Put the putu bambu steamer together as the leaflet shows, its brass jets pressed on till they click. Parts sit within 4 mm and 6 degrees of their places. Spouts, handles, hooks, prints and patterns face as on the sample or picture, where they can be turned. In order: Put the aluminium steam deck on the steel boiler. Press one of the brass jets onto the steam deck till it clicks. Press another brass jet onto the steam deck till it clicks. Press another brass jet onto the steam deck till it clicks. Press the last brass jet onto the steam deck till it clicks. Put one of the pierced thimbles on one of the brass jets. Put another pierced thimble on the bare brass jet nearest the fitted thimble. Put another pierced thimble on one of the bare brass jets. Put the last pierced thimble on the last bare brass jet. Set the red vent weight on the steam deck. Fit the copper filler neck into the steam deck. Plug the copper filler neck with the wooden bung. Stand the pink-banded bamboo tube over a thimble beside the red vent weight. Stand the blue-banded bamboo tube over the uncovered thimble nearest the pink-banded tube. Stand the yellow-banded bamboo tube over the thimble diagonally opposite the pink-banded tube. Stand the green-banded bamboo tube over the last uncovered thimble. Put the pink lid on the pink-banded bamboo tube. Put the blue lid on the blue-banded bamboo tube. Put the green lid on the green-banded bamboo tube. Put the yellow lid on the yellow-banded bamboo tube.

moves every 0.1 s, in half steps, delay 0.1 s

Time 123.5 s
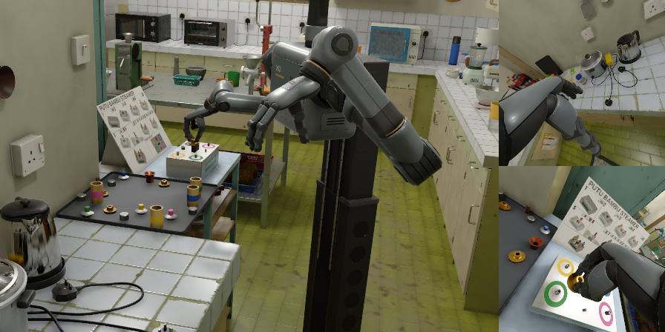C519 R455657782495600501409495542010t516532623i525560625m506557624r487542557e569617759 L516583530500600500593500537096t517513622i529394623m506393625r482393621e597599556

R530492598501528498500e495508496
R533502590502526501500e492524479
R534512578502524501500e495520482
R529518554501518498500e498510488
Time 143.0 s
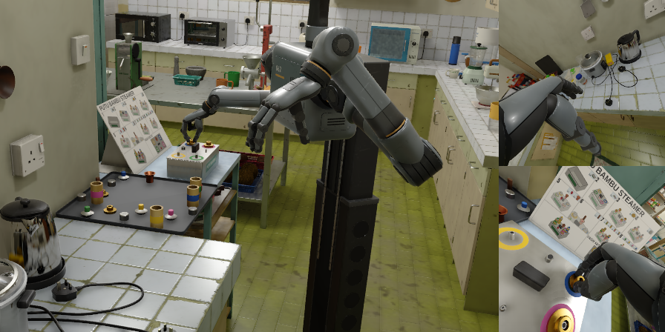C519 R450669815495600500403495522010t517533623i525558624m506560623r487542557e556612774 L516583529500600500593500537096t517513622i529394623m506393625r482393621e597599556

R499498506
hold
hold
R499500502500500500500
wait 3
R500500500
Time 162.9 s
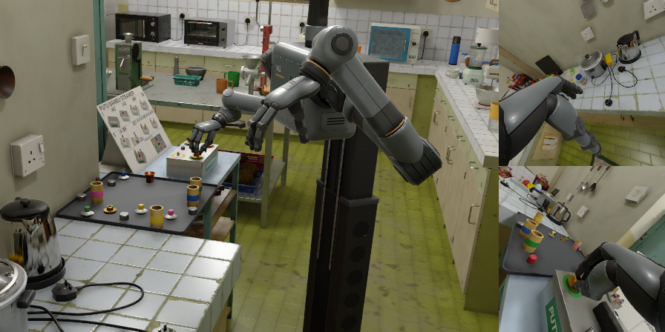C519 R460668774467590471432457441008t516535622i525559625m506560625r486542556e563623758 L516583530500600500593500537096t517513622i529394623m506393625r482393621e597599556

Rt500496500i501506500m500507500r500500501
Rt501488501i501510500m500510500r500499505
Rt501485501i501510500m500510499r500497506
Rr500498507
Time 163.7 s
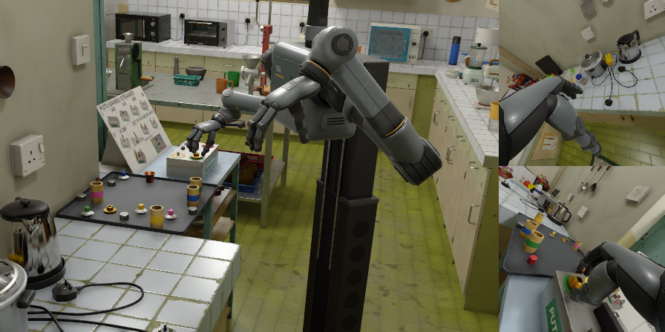C519 R460668774468590471432457441038t517518624i526572625m506573624r487540566e563622758 L516583530500600500593500537096t517513622i529394623m506393625r482393621e597599556

R494464493
R479456469503500497500
R460460441507500494500
R444474423505500493500
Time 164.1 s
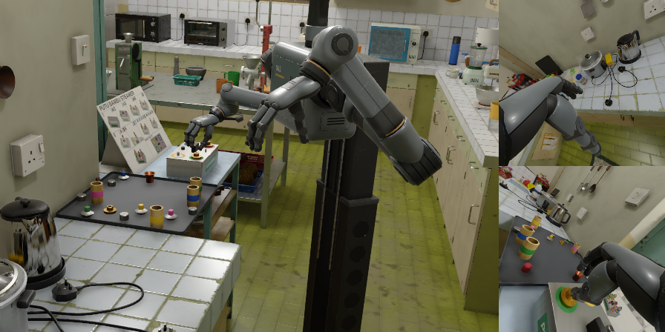C519 R457661769469591473431459440035t517521624i526572625m506573624r487540566e564621759 L516583530500600500593500537096t517513622i529394623m506393625r482393621e597599556

R435486413506500492500
R434494411508500492500
R434500411508500492500
R436504411508500492500
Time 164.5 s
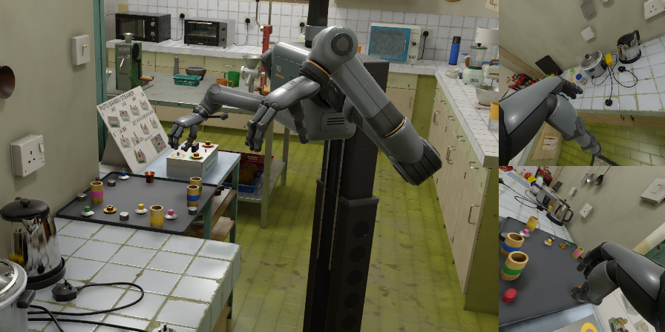C519 R443658750475594478429466438035t517521624i526572625m506573624r487540566e559623762 L516583530500600500593500537096t517513622i529394623m506393625r482393621e597599556

R436506411508500492500
R437510410508500492500
R436514411508500492500
R436516411507500494500e421536477
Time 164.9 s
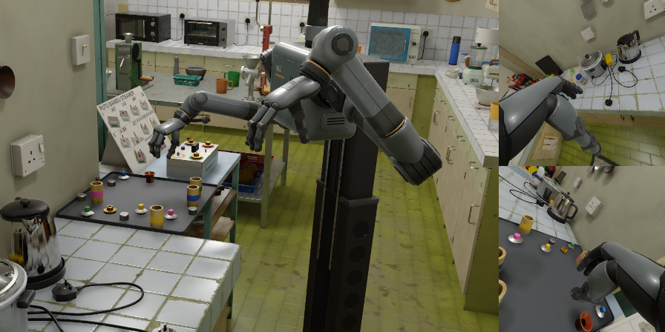C519 R429660731481597483427474436035t517521624i526572625m506573624r487540566e545628764 L516583530500600500593500537096t517513622i529394623m506393625r482393621e597599556

R437518414507500494500
R438520412508500492500
R439522415508500492500
R437526414508500492500
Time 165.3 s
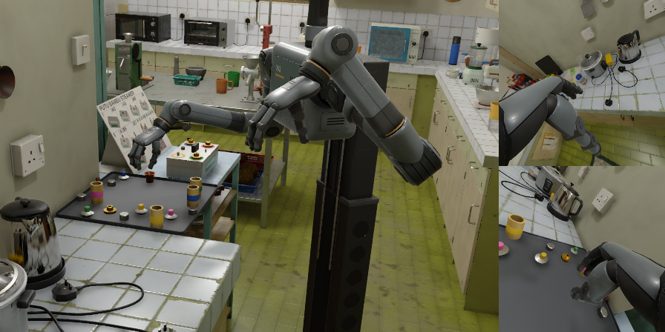C519 R416665712487598488426482435035t517521624i526572625m506573624r487540566e526635758 L516583530500600500593500537096t517513622i529394623m506393625r482393621e597599556

R439530415508500492500
R441532416507502494500
R442538418507500494500
R448542428506500496500
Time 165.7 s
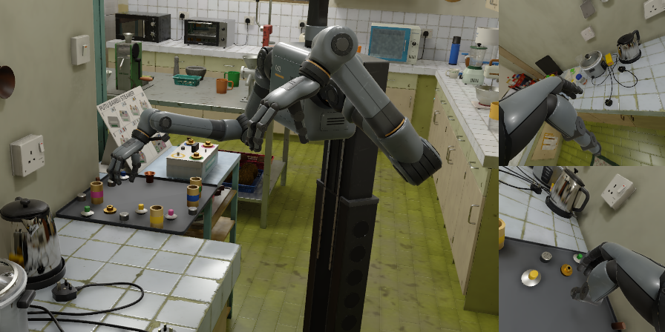C519 R403672693493600493425490435035t517521624i526572625m506573624r487540566e507638747 L516583530500600500593500537096t517513622i529394623m506393625r482393621e597599556

R459544443504500495500
R476538464
R488528482500500500500
R496520494
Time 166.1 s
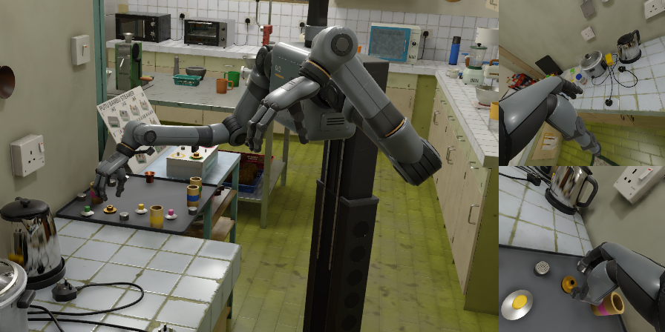C519 R395680682496600496425495434035t517521624i526572625m506573624r487540566e495637737 L515583530500600500593500537096t517513622i529394623m506393625r482393621e597599556

R499512497
R500506500500500500500
R500502500
hold
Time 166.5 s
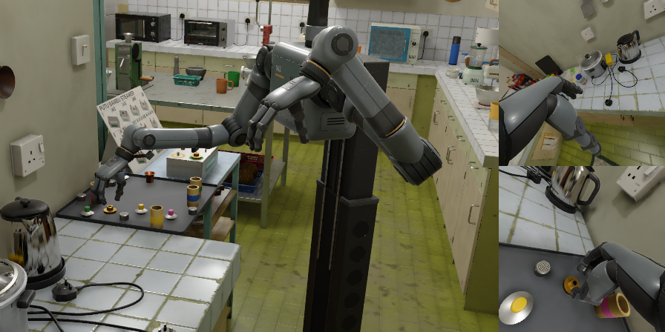C519 R394682682496600496425495434035t517521624i526572625m506573624r487540566e495637736 L516583530500600500593500537096t517513622i529394623m506393625r482393621e597599556

hold
hold
R500514500
R501528498
R501528498
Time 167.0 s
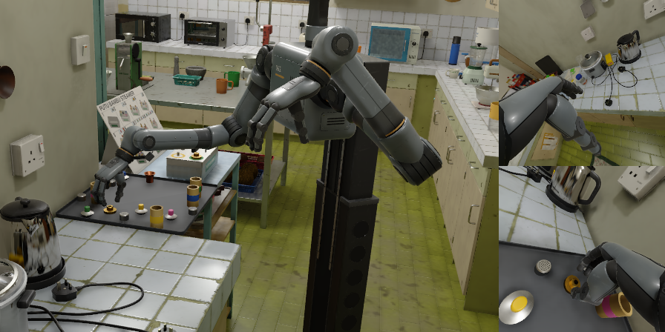C519 R395685682496600496425495434035t517521624i526572625m506573624r487540566e495637736 L516583530500600500593500537096t517513622i529394623m506393625r482393621e597599556

R500520500
hold
R500502500
hold
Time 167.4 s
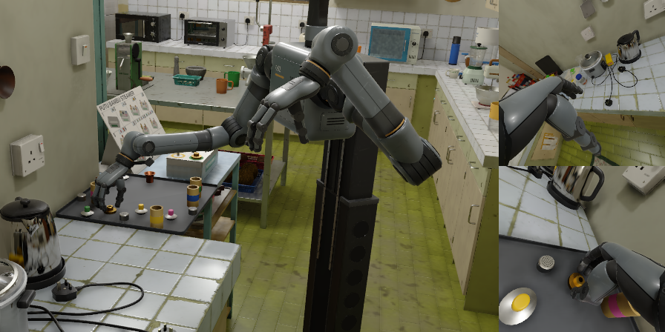C519 R394688682496600496425495434035t517521624i526572625m506573624r487540566e495638735 L516583530500600500593500537096t517513622i529394623m506393625r482393621e597599556

hold
Rt500502500i500497500m500498500
Rt500505500i500495500m500496500
Ri500495500m500496500
Rt500504500i499495500m500496500
Rt500504500i499495500m500496500
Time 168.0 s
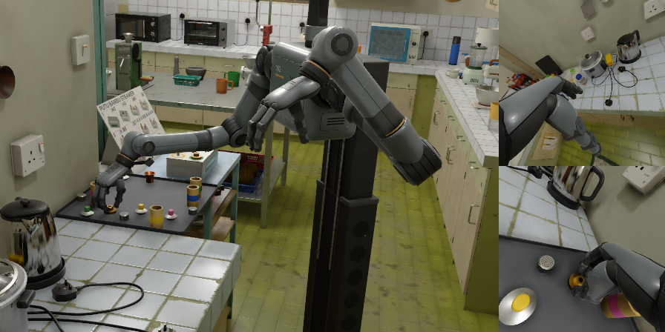C519 R394688682496600496425495434026t517525624i525568625m506569624r487540566e495638735 L516583530500600500593500537096t517513622i529394623m506393625r482393621e597599556

Rt500504500i499495500m500496500
Rt500504500i499494500m500496500
Rt500504500i499494500m500496500
Rt500504500i499494500m500496500
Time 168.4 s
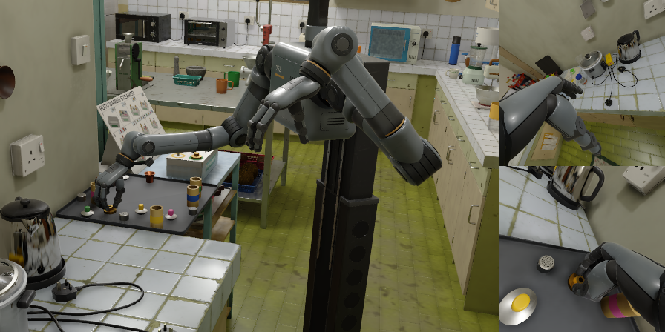C519 R394688682496600496425495434017t517530624i525562625m506564624r487540566e495638735 L516583530500600500593500537096t517513622i529394623m506393625r482393621e597599556

Rt499500500i500499499m500495500
Rt500499500i500500499m500495500
Rt501507498i500494498m500498499
Rt502521494i499488497m500494497r500501498
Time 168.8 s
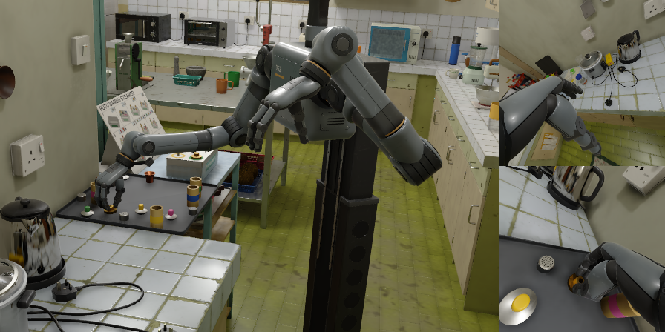C519 R394688682496600496425495434015t517529624i525560624m506560625r487540566e495638735 L516583530500600500593500537096t517513622i529394623m506393625r482393621e597599556

Rt502523492m500494496r500500497
R501496503t503525492i499487496m500491496
R503482508500502500500t504525491i499486495m500490495r500500497
R509466519500504500500t504524491r500500497e515504506
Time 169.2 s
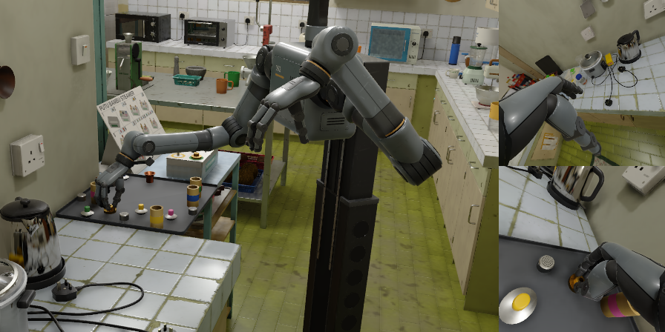C519 R395688682496600496425495434010t516533623i525558625m506561624r487540564e495638735 L516583530500600500593500537096t517513622i529394623m506393625r482393621e597599556

R521456542500510500500i499485494e533506521
R534452567500514500500t504525490i499484494m500489495r500500497
R542454584500518500500t505528488i499483493m500487494
R545458593500520500500t505531486i498481492m500486493r500501497
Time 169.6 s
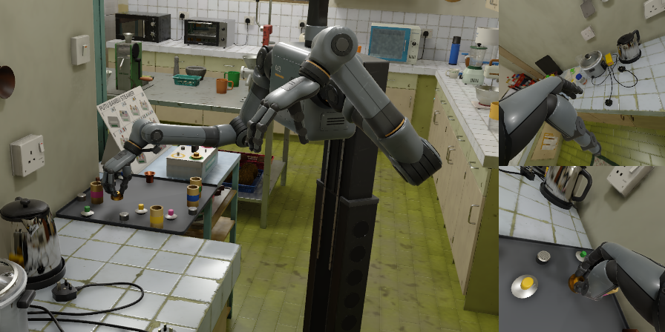C519 R400678693496600497419494441010t516533623i524558625m506561624r487540560e502639740 L516583530500600500593500537096t517513622i529394623m506393625r482393621e597599556

R547466594501520498500t506532485i498480491m500485492
R547468594501520498500r500501498
R545470593500520500500r500501499
R547472594500520500500
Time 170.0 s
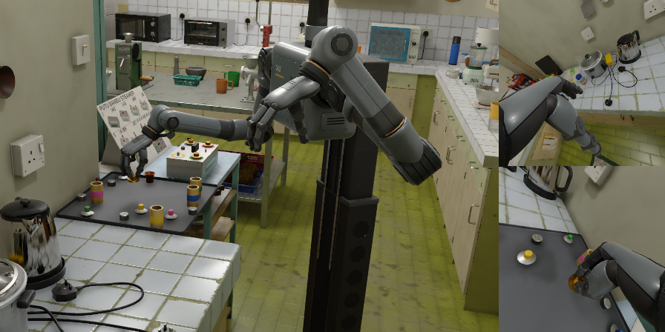C519 R410670714495600497411495454009t516533623i524558625m506560624r487541557e516638750 L516583530500600500593500537096t517513622i529394623m506393625r482393621e597599556

R548474595501520498500
R548474597501520498500e559488519
R546476596500520500500
R546480596500520500500
